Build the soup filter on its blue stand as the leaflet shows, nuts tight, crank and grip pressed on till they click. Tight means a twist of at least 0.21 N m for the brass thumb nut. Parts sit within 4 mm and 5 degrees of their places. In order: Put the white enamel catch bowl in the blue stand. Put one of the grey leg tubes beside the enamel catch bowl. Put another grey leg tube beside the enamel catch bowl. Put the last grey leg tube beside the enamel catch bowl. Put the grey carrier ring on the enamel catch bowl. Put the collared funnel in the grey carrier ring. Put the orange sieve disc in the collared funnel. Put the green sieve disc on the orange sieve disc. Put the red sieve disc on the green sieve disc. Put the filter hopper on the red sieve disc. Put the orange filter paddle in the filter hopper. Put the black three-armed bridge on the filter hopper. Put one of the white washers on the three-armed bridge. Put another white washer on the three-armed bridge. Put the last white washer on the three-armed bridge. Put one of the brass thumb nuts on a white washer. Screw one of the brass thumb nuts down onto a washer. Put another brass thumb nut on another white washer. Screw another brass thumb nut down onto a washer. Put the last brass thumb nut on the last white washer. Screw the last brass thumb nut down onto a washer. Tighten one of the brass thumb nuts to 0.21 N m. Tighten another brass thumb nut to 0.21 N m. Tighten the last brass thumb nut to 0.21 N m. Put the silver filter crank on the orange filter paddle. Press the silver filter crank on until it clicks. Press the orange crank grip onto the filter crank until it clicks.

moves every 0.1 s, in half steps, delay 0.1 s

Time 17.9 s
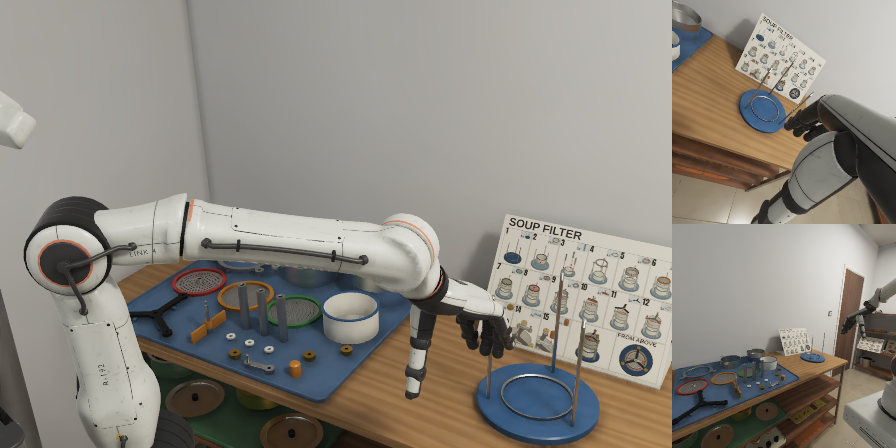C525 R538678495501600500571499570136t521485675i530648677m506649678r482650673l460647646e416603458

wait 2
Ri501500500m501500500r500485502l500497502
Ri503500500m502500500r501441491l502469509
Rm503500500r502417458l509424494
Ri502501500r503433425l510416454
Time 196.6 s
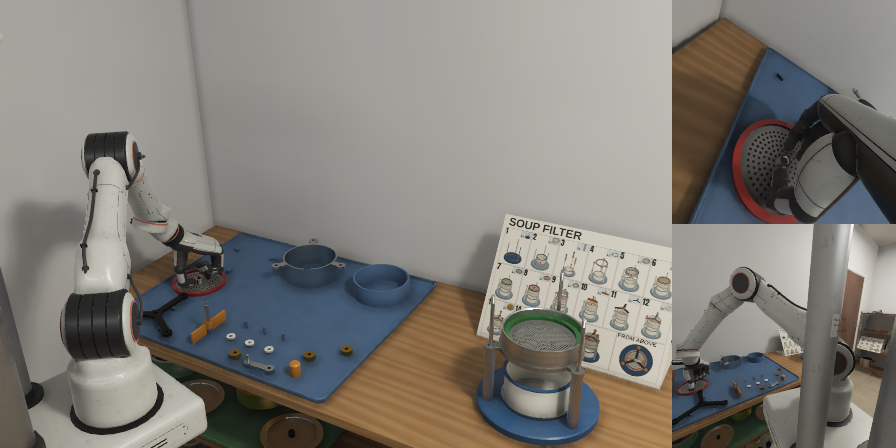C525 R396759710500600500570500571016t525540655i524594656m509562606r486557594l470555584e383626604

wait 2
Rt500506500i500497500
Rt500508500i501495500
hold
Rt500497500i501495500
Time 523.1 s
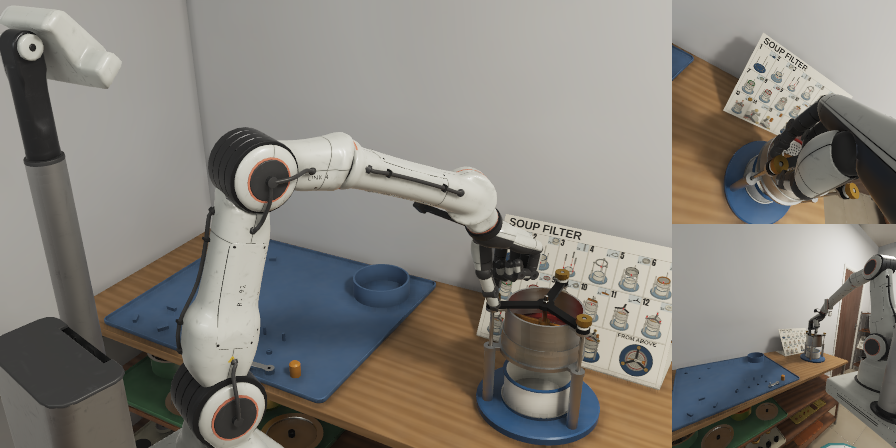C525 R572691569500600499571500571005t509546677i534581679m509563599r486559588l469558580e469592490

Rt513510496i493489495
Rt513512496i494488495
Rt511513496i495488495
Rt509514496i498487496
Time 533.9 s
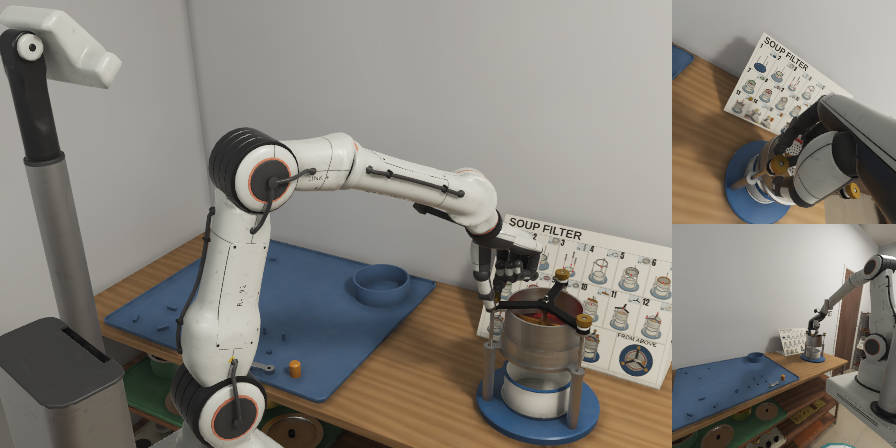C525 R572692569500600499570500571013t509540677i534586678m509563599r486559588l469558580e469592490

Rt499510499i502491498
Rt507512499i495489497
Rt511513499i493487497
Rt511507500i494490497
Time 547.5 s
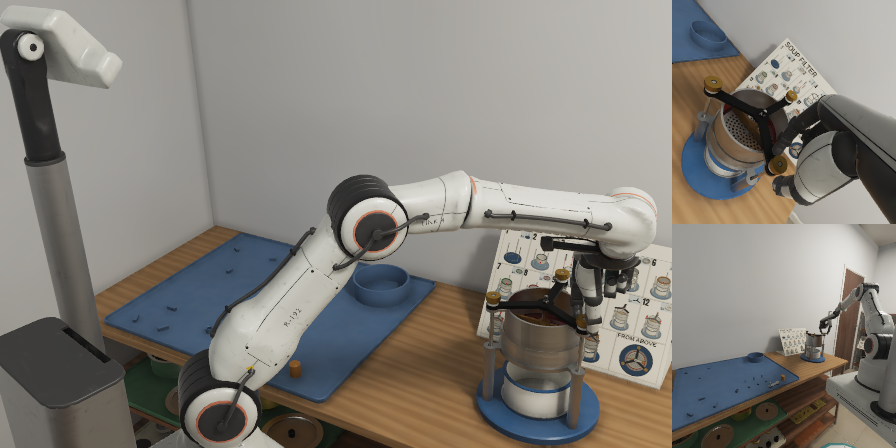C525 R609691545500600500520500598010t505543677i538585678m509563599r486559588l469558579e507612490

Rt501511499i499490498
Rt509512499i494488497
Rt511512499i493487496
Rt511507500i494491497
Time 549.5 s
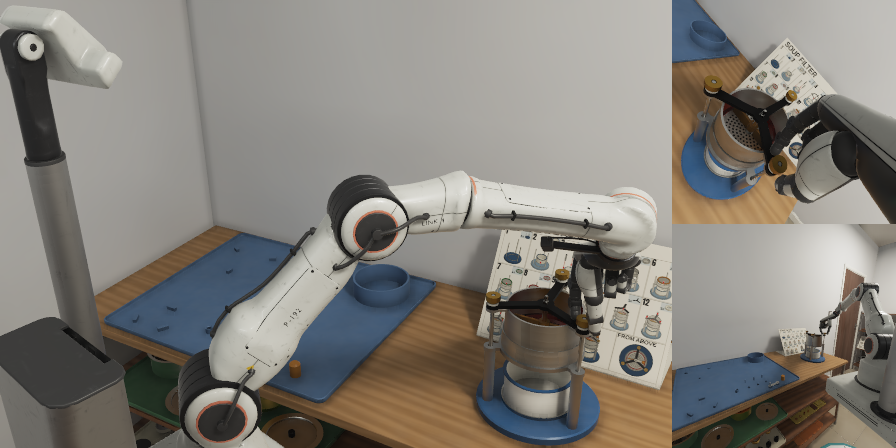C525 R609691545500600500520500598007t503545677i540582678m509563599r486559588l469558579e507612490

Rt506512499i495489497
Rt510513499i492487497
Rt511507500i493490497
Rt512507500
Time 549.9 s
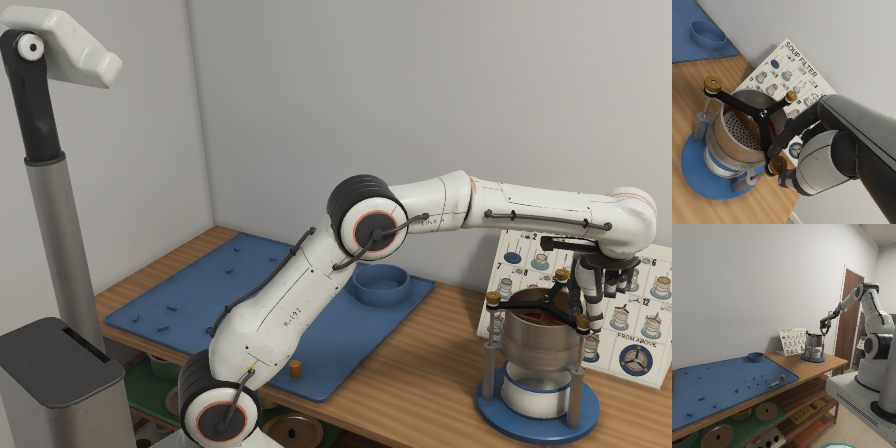C525 R609691545500600500520500598000t505550677i538579678m509563599r486559588l469558579e507612490

Rt512507499i495491496
Rt513508498i494491496
Rt515508497i493491495
Rt516508497i493490495
Rt516510497i493490495
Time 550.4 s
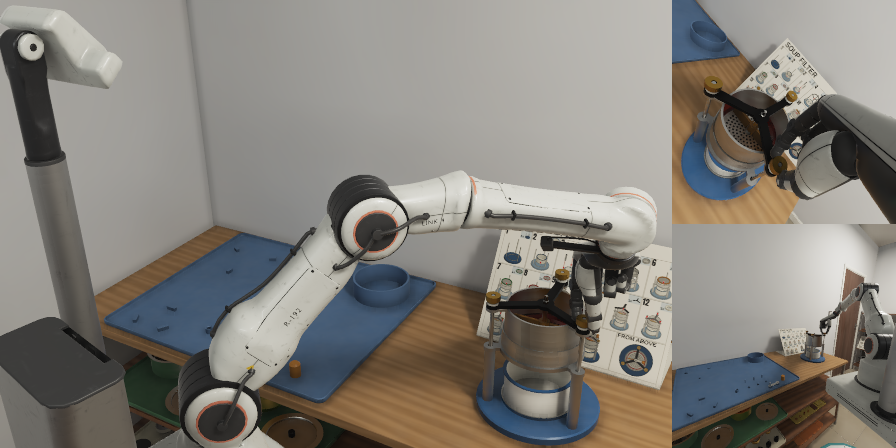C525 R609691545500600500520500598005t509546676i532582678m509563599r486559588l469558579e507612491

Rt515511497i494489496
Rt514513497i496488496
Rt508512497i498489496
Rt506505499i499495498
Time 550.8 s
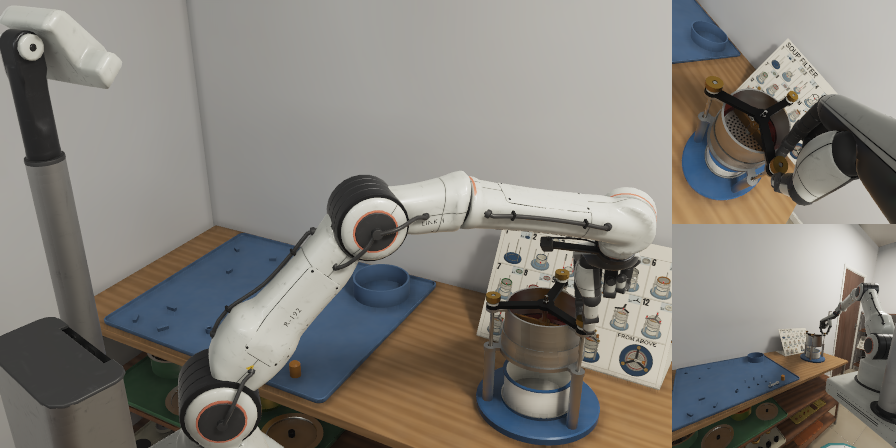C525 R609691545500600500519500598010t517543677i523585678m509563599r486559588l469558579e507612490

Rt504496500i500503500
Rt504494500i500505500
hold
Rt501498500
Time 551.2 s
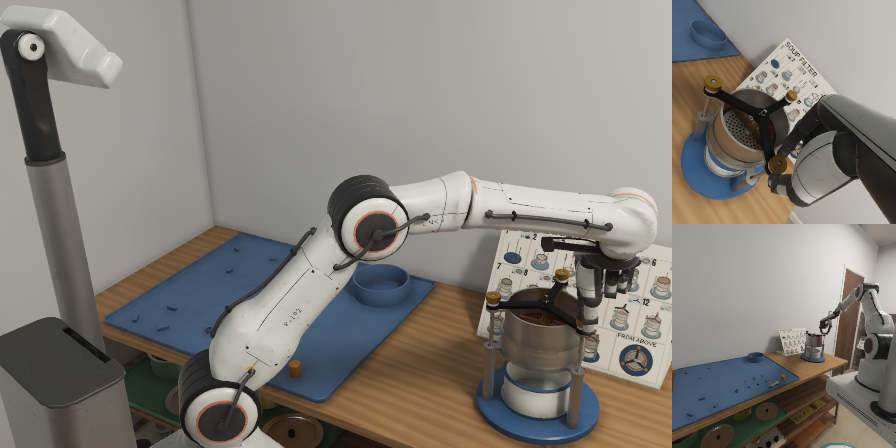C525 R609691545500600500520500598015t521539677i522588678m509563599r486559588l469558579e507612490

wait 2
Rt500501500i500501500m500500501
Rt500503500i499503500m500498506r500498504l500500502
Rr500497505
Rt500498500i499505500m499499505r500498504l500500502
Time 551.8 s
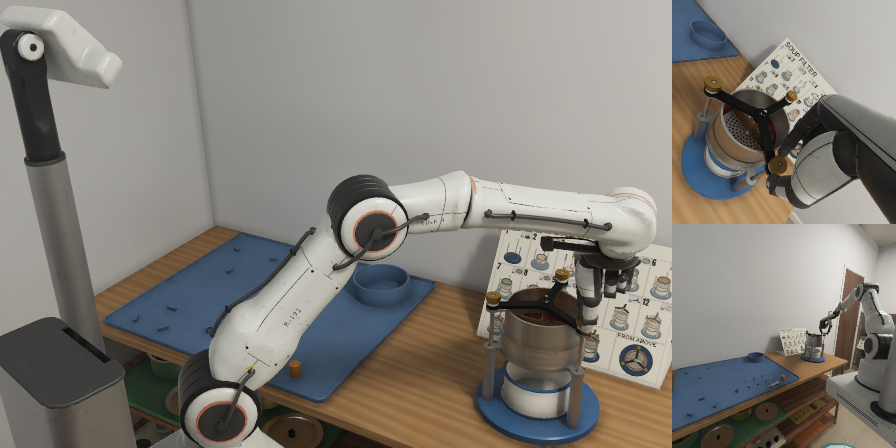C525 R609691545500600500520500598016t522539677i522592678m509562603r486558590l469558580e507612490

Rt500495500i500506500r500500502l501500502
hold
Rl501499501
R498496499l500499501
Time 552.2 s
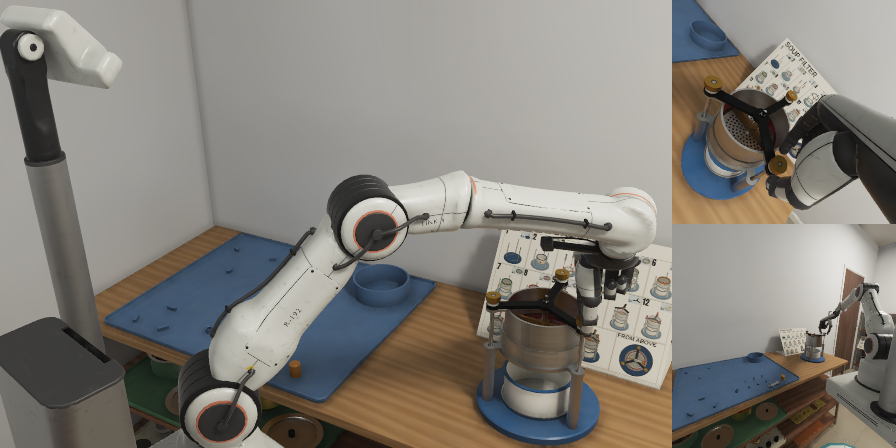C525 R609691545500600500520500598023t521535677i522597678m509562606r486557593l469558583e507612490

R497482501500494500500
R496466500500486500500l501499501
R496456500500482500500l501499501
R496456500500482500500
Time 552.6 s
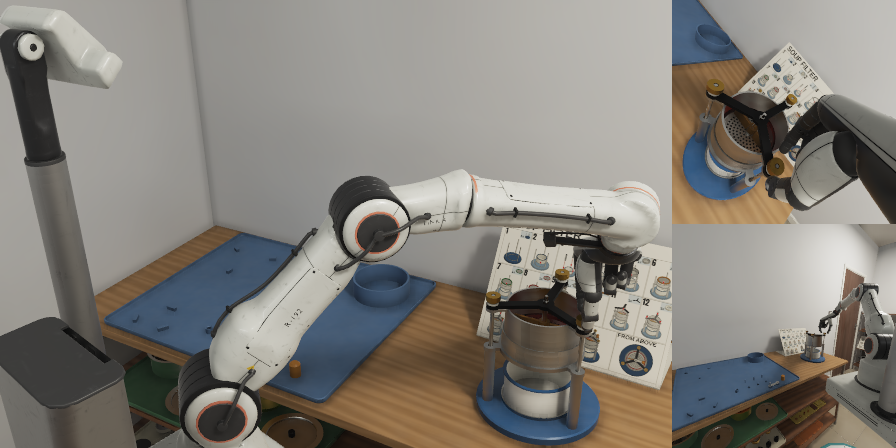C525 R609687545500600500513500599024t521535677i522598678m509562606r486557593l470556584e508613491

R497464501500486500500
R497476501500490500500
R497486501499494502500
hold
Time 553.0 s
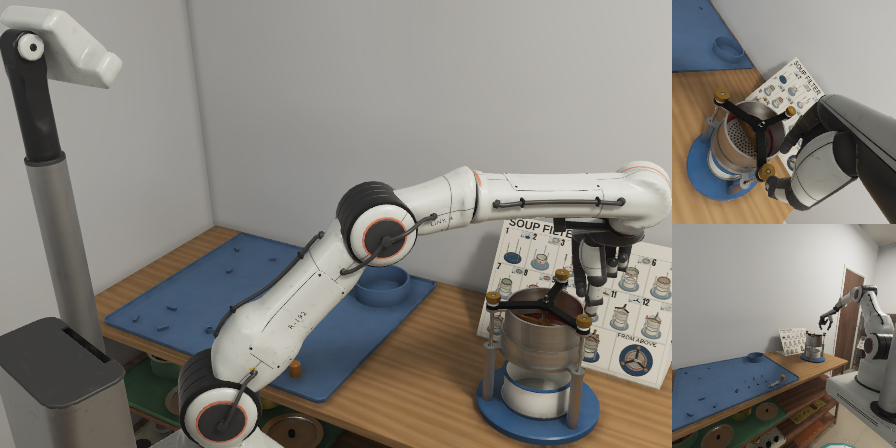C525 R608680545501600500503500600024t521535677i522598678m509562606r486557593l470556584e511615491

hold
hold
R496498498
Rt500495501i500508502m500500505
Rt499480503i500524503m499507531
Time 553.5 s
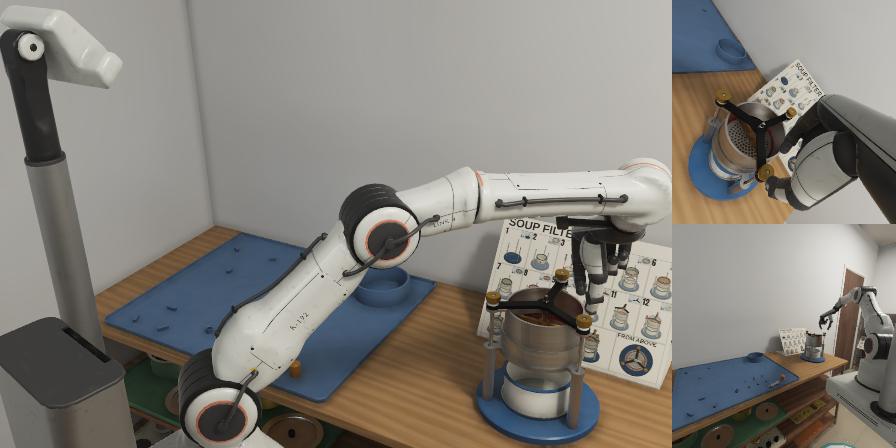C525 R608680545500600500503500600026t521534677i522600678m509561607r486557593l470556584e511616491

Rt500463501i505534502m497540561
Rt500459497i507534498m498571560
Rt501471496i509525496m500569534
Ri507514497m504546508
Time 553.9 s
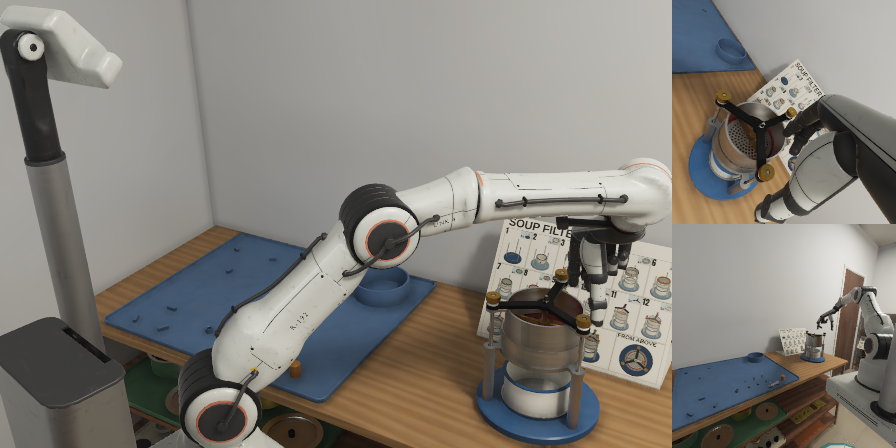C525 R608680545500600500503500600114t521493677i528639679m506617675r486557593l470556584e511616491

Rm503521500
hold
R498500499t500502501i500495501m500496500
R498506499t500507501i500489501m500488500
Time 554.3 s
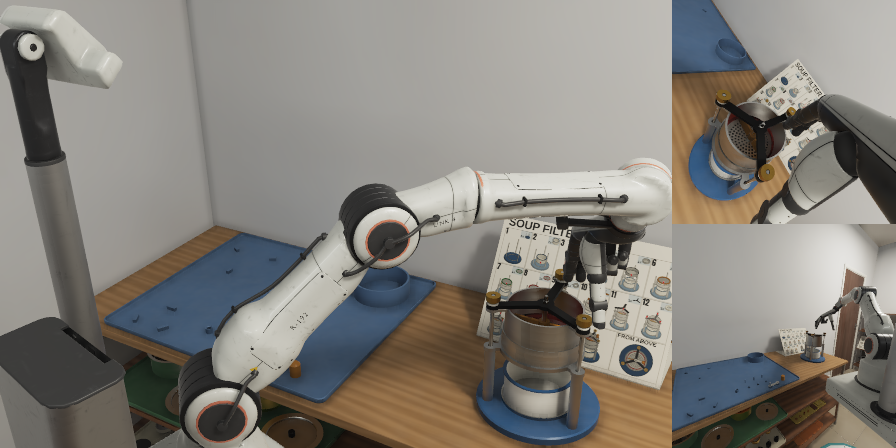C525 R608680545500600500503500600136t522485675i533648677m509648678r486557593l470556584e511616491

R498516499t500512501i500487500m500488500
R498520499t500513501i500489500m500488500
R498518499i500489500m500488500
R496510498i500488500m500488500
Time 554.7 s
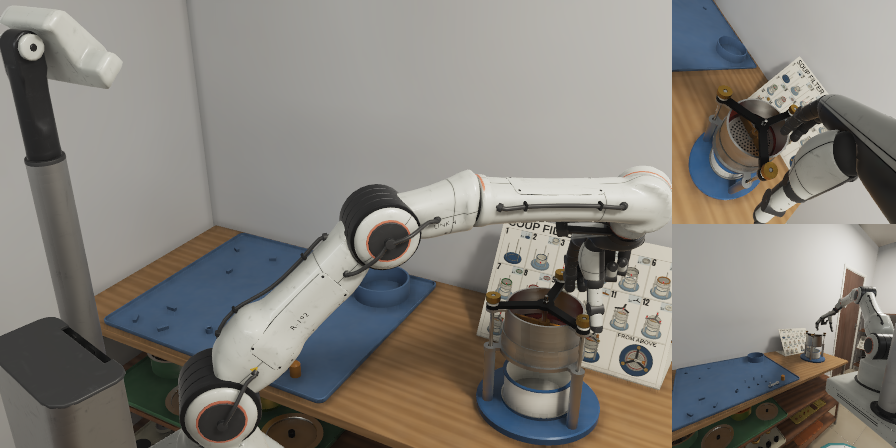C525 R608684545500600500503500600108t522501678i533630678m509629678r486557593l470556584e511616491

Rt499503498i500489500m500488500
Rt499509499i500489500m500488500
Rt500511500i500488500m500488500
Rt500512500i501488500m500488500
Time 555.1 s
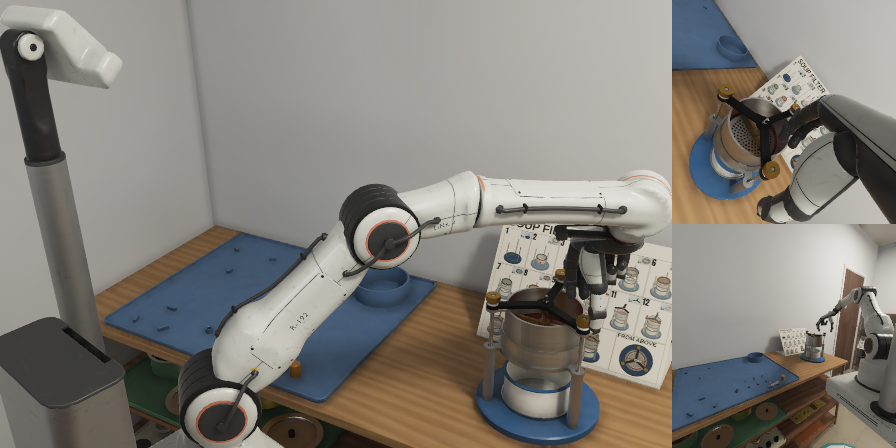C525 R608685545500600500503500600088t521507676i533616678m509616678r486557593l470556584e511616491

Rt500512500i500488500m500488500
Rt500511500i500488500m500489500
Rt500511500i500494500m500495500
Rt500511500i500496500m500496500
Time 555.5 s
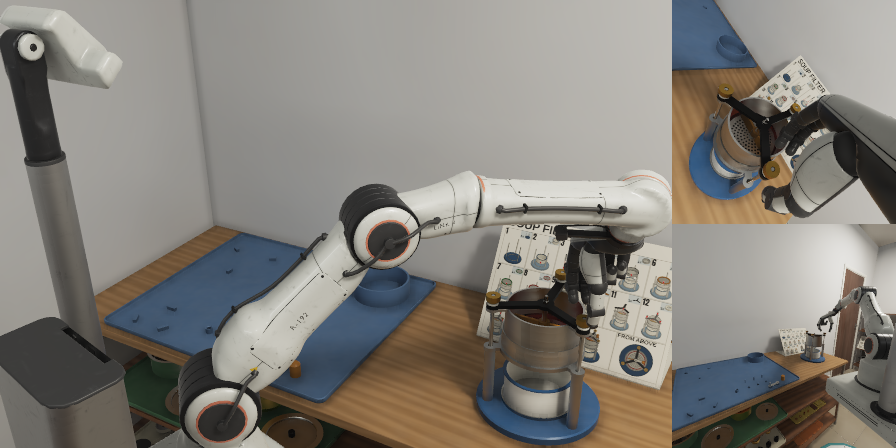C525 R608685545500600500503500600055t521523677i534600678m509600678r486557593l470556584e511616491

Rt500511500
Rt500501500i500497500m500498500
Rt501504499i500496499m500497499r500501498l500500498
Rt500503500i500501500m500501500r500500501l500500501
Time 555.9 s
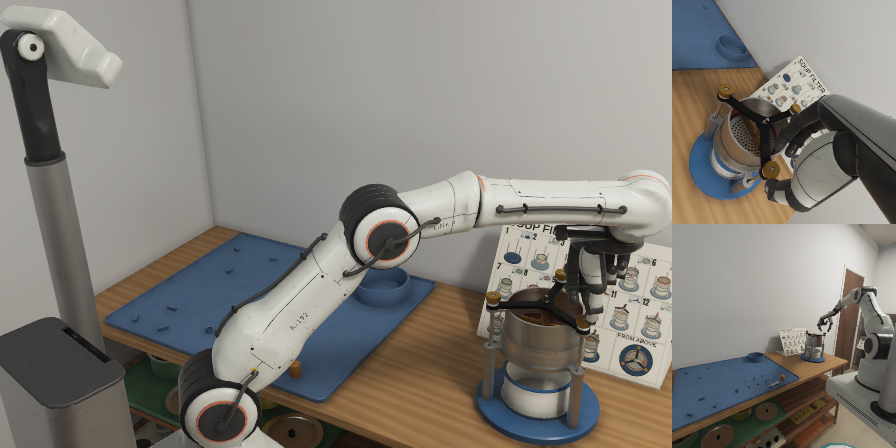C525 R608685545500600500503500600046t521530677i533597678m509598678r486557593l470556584e511616491

Rt500505500i500499500m500499500r500501500l501500500
Rt500500501i500502500m500501500r500500501l501500501
Rt500501500m500501500
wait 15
R498506499
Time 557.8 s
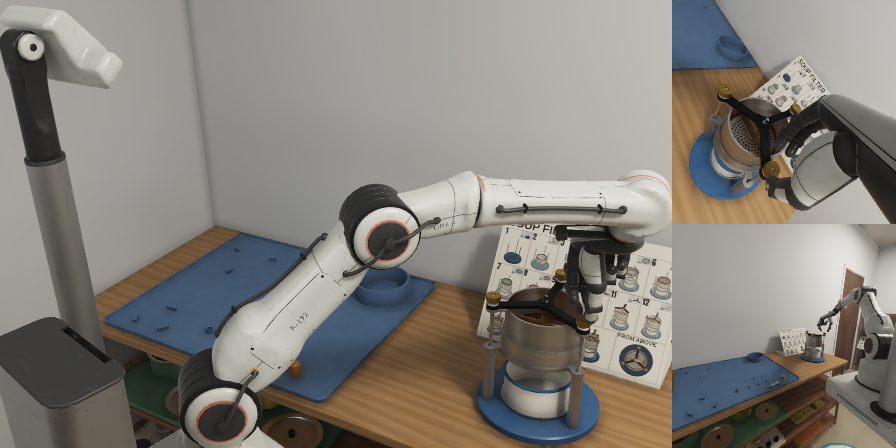C525 R608685545500600500503500600042t522535677i533598678m509598678r486557594l470556584e511616491

R498516499
R496522500
R496522500
R497518501
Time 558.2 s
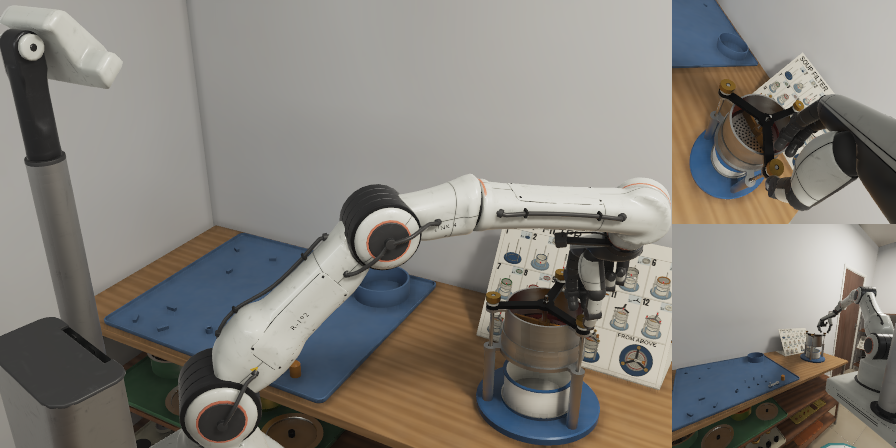C525 R608689545500600500503500600042t522535677i533598678m509598678r486557594l470556584e511616491

R498512499
R496504498
R496500498
hold
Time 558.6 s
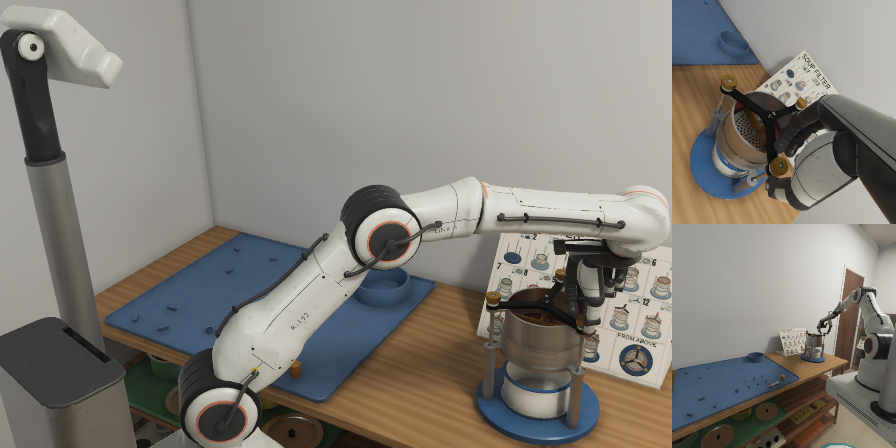C525 R608691545500600500503500600042t522535677i533598678m509598678r486557594l470556584e511616491

hold
Rt500502500i500499500m500498500
Rt500505500i500496500m500496500
Rm500496500
Rt500504500i500496500m500496500
Rt500499500i500496500m500496500
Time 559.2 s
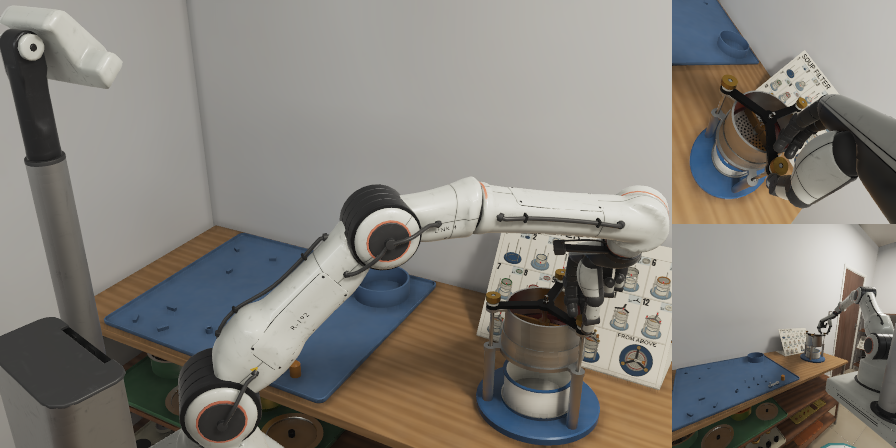C525 R608691545500600500503500600034t522539677i533594678m509594678r486557594l470556584e511616491

Ri500496500m500496500
Ri500496500m500496500
Ri500496500m500496500
Ri500496500m500496500
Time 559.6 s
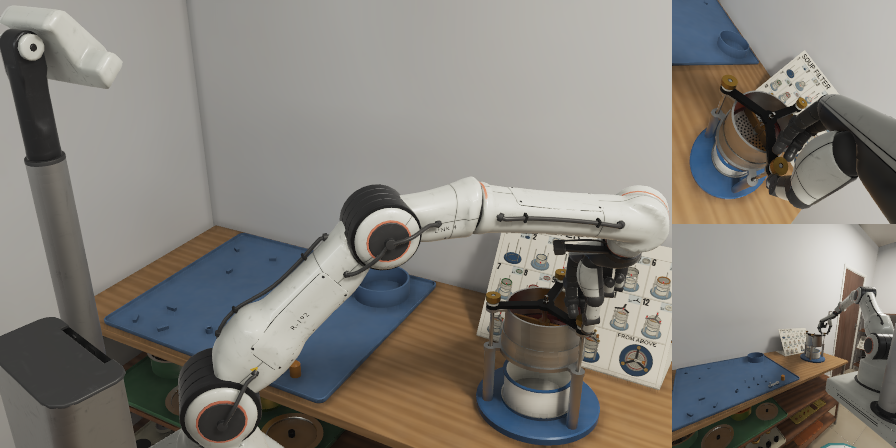C525 R608691545500600500503500600030t522538677i533588678m509589678r486557594l470556584e511616491

Ri500496500m500496500
Ri500496500m500496500
Ri500496500m500496500
Ri500495500m500495500
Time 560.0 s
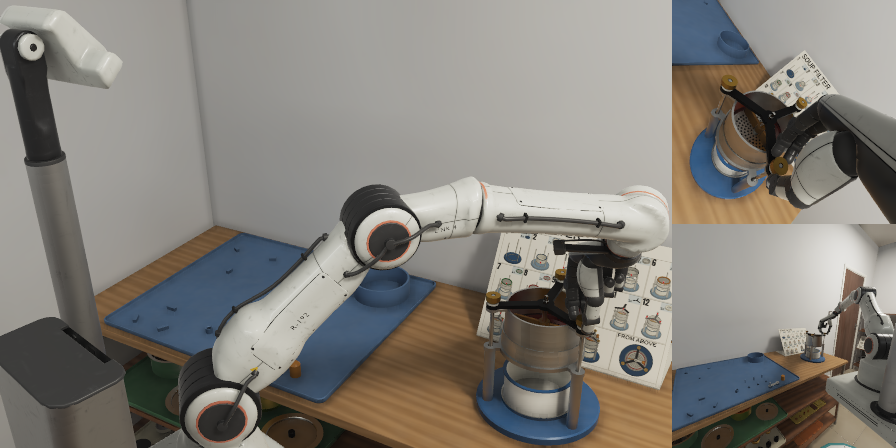C525 R608691545500600500503500600024t522538677i534583678m509583678r486557594l470556584e511616491

Ri500495500m500495500
Ri500495500m500501500
Rt500508499i499498499m500498499
Rt501521495i498492497m499491496r500500497l500500497
Rt502527492i497489495m499487494r500500496l501500496
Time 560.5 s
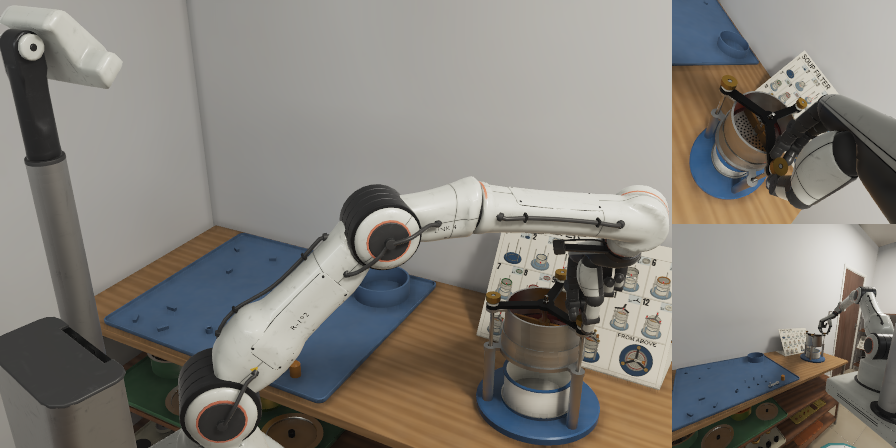C525 R608691546500600500503500600020t521539677i534580678m509582678r486557594l470556584e511616491

Rt502525493i498488495r500500496
Rt502525493i498487495m500487494r500500496l501501496
Rr500500496
Rr500501496l500501497
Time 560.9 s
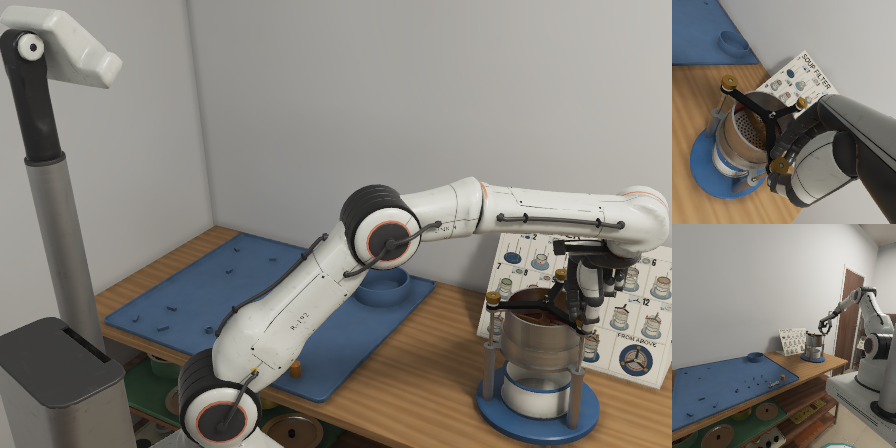C525 R608691545500600500503500600018t521541676i534579678m509581678r486557588l470556579e511616491

Rr500501496l500501497
hold
Rr499501496l500501497
hold
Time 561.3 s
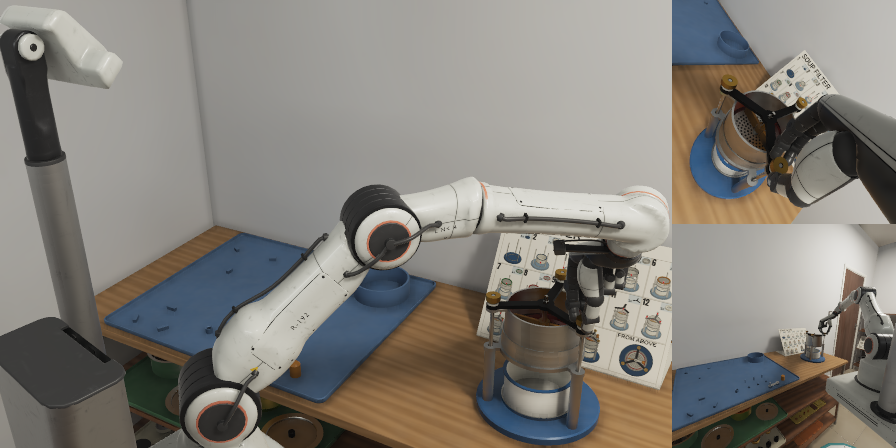C525 R608691545500600500503500600018t521541676i534579678m509581678r486558584l470558576e511616491

R497496501
Rr500502498l500501498
hold
hold
R496496500501504498500r499502499
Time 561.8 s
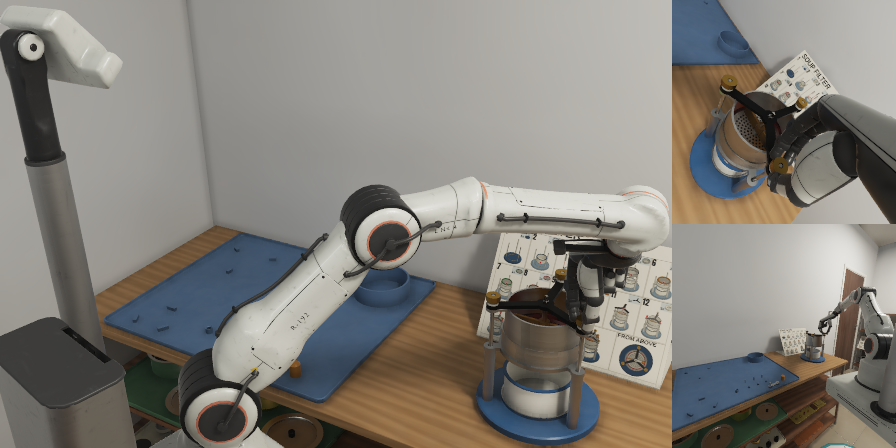C525 R608691545500600500503500600018t521541676i534579678m509581678r486560580l469559572e511616491

R496496498501512498500t503526493
R498496499502520501500
R498496499502522501500t504528492m498486494
R498496499500522500500
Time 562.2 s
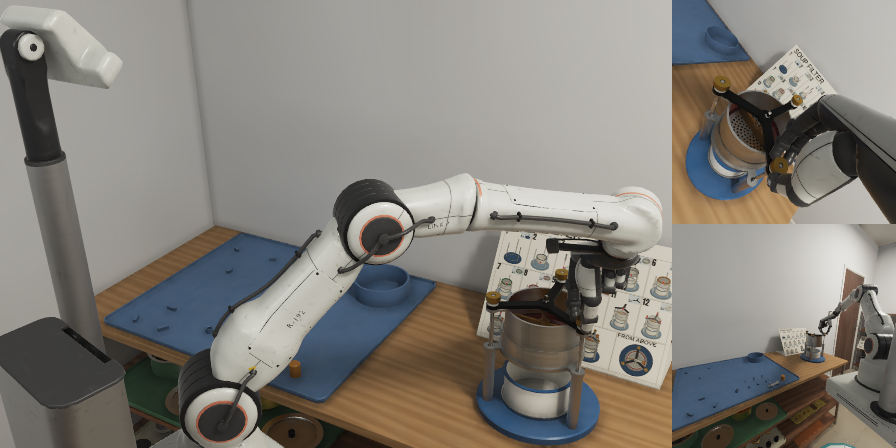C525 R608691545500600500513500599018t521541677i534579677m509581678r485561579l469559572e509614491

R497496501498524499500t504526492i497489496
R499498502499524497500m500487494
R500496500501524498500t506529491i496487495m500486493
R500496500501524498500t507533489i496486494m500484492
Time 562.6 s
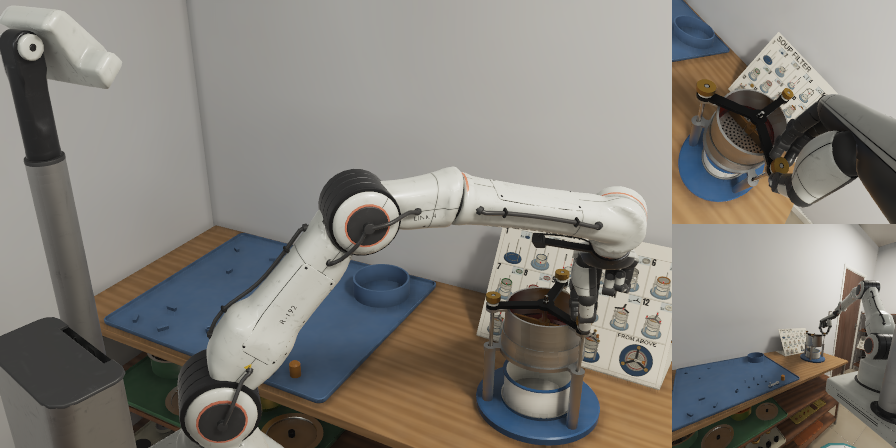C525 R608691545499600500533500595017t519541676i534578677m508581678r485561579l469559572e503609490

R500496500501524498500t508536487i496484494m499482491
R500496500501522498500
R501496498499516497500i496485494
R501498498498510499500t510536487
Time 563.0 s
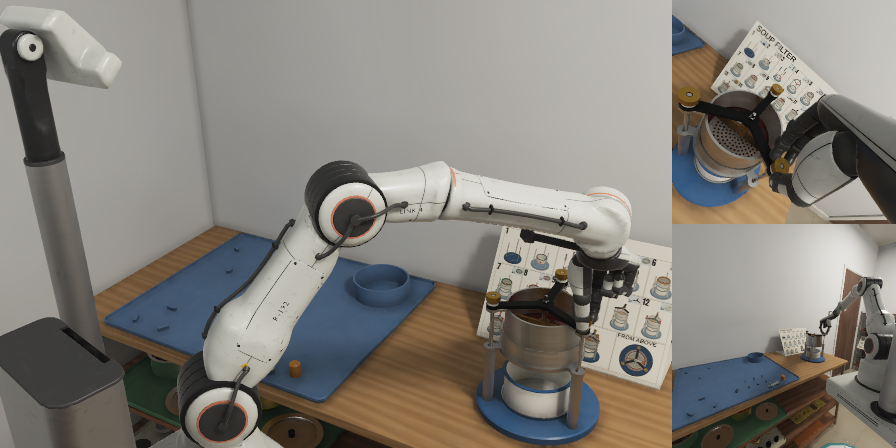C525 R608691546500600501546500589016t518542676i534577678m508581678r485561579l469559572e499606490

R501498498498508499500
R501496498501508498500
R501496498501508498500
R501498498500508500500
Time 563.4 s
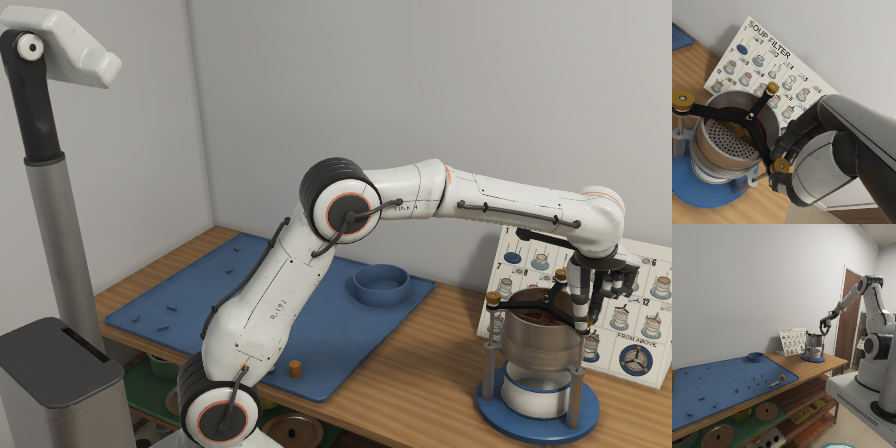C525 R608691546500600501551499586016t519542676i534578678m508581678r485561579l469559572e498605490

R501498498498508499500
R501498498498510499500
R501498498499510497500
R501496498501508498500
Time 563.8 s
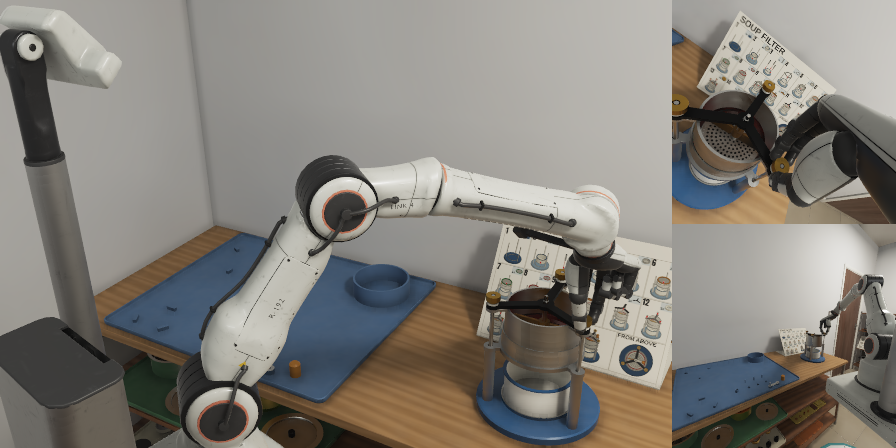C525 R608691546500600500557500582016t519542676i534578678m508580678r485561579l469559572e496604490

R501496498500508500500
R501498498500508500500
hold
hold
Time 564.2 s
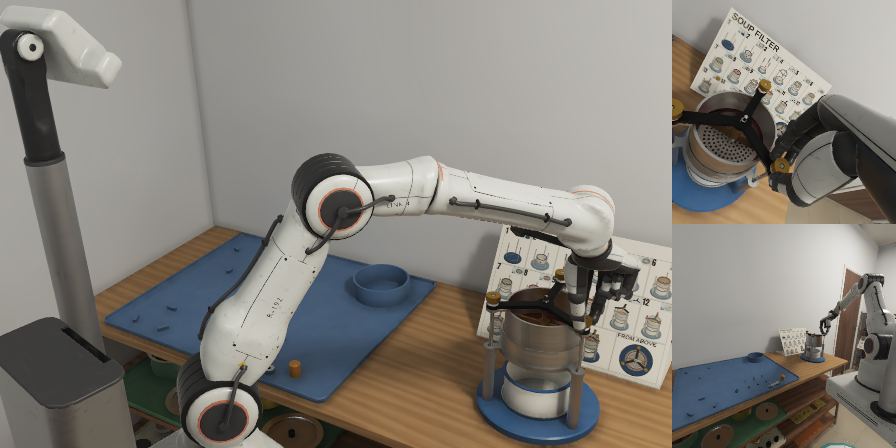C525 R608691546500600501560499580016t519542676i533578678m508581678r485561579l469559572e495603490

R501498498498502499500t510536487
R501498498498510499500
R501498498500518500500
R499498497500522500500
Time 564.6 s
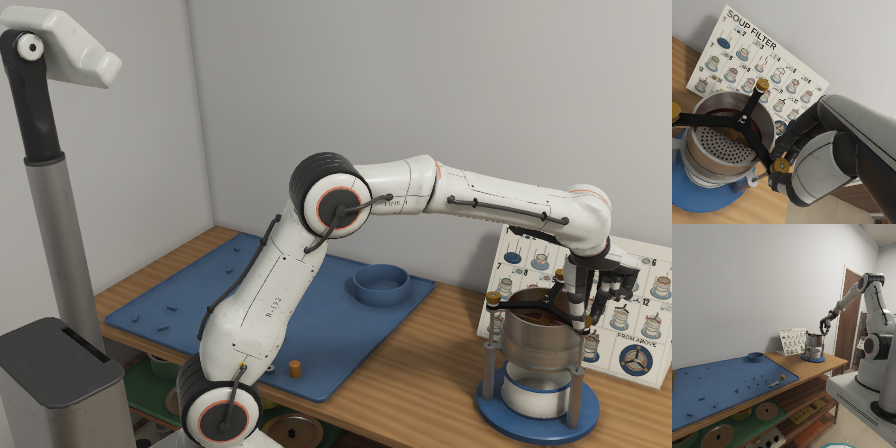C525 R608691546500600501565500576016t520542676i533577678m508581678r485561579l469559572e494602490

R499498497498524499500
R499498497499524497500
R500498496499524497500
R500498496498524499500
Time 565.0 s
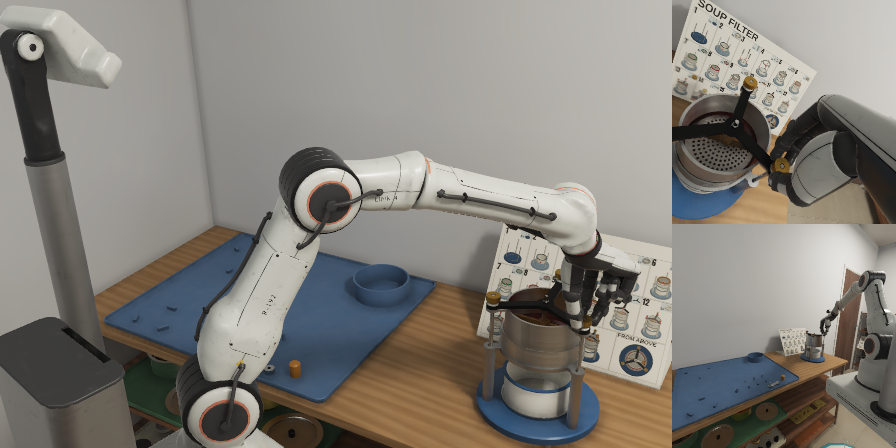C525 R609691545500600501577499564016t520542676i534578678m508581678r485561579l469559572e490600491

R502498496498526499500
R500498496498526499500
R500496496500524500500
R500498496500524500500t512536487m500480490
